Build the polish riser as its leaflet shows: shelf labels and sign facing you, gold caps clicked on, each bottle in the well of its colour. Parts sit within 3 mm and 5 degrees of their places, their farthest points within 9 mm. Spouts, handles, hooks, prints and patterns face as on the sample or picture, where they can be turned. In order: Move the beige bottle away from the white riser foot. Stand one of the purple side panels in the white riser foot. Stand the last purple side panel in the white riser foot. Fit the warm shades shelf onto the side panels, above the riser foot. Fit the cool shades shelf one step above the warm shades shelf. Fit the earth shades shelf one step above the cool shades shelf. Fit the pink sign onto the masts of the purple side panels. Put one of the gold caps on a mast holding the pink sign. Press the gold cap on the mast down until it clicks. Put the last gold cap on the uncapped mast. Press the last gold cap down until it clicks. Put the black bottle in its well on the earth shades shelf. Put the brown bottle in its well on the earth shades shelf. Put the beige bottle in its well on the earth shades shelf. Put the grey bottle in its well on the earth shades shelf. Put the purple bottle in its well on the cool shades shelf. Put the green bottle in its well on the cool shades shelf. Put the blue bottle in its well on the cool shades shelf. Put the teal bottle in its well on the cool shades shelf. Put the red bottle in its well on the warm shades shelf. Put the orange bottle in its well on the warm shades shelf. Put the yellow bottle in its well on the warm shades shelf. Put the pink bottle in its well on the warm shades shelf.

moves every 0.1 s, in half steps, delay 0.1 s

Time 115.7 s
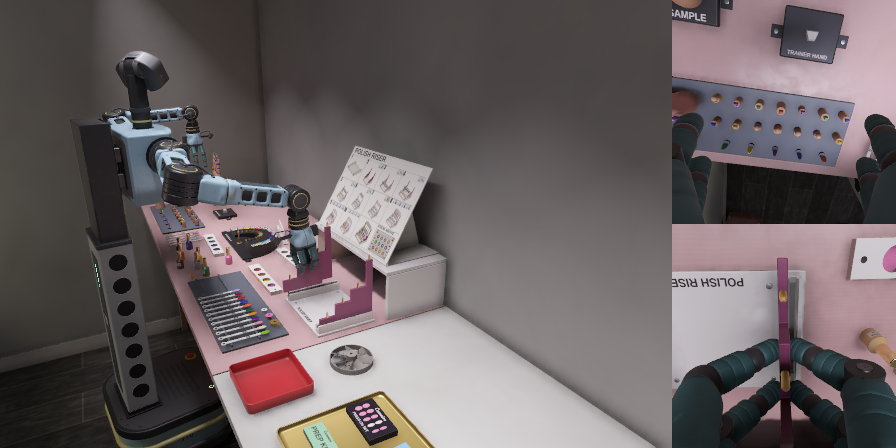C519 R481649569510599508453498588000t518492629i519508631m481509630r481493630e408576533 L344612771500600500558500419112t519566631i519434631m481434631r481566631e272564746

R510534515e517508510
R502536504
R494526499
R491516495
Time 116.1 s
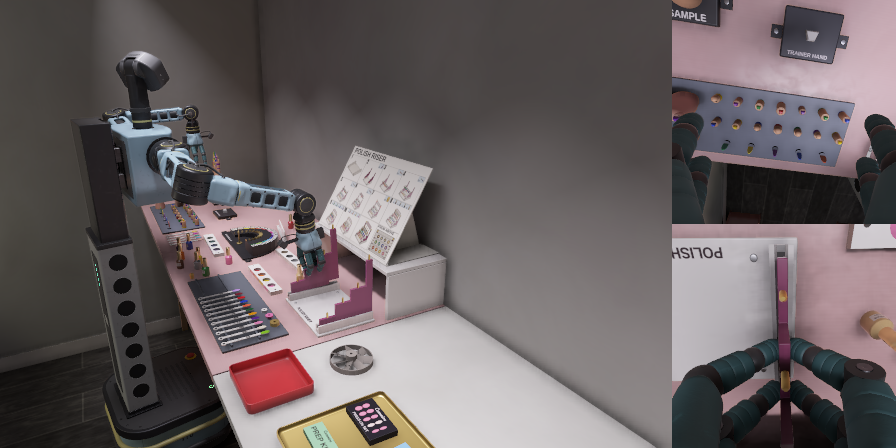C519 R485654573512599510453497588000t518492629i519508631m481509630r481493630e413577535 L344612771500600500558500419112t519566631i519434631m481434631r481566631e272564746

R493514495500500504500
R496514498497500510500
R500516500
R502518500497500508500
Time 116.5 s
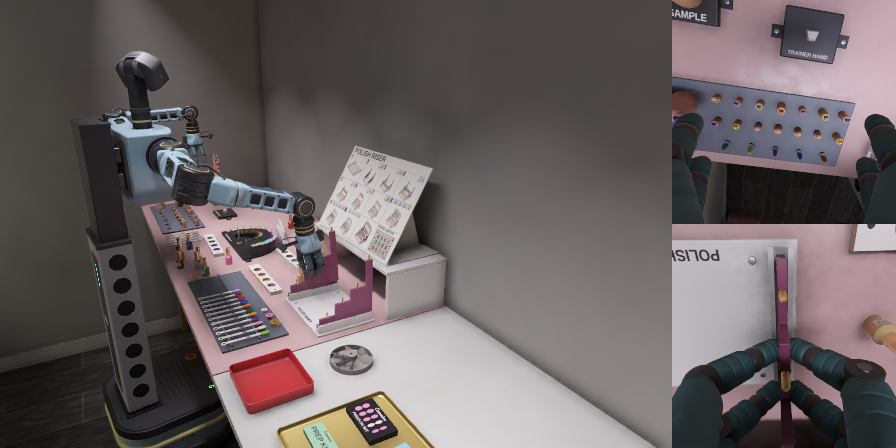C519 R484655573511599509454497588000t518492629i519508631m481509630r481493630e413577535 L344612771500600500558500419112t519566631i519434631m481434631r481566631e272564746

hold
hold
hold
hold
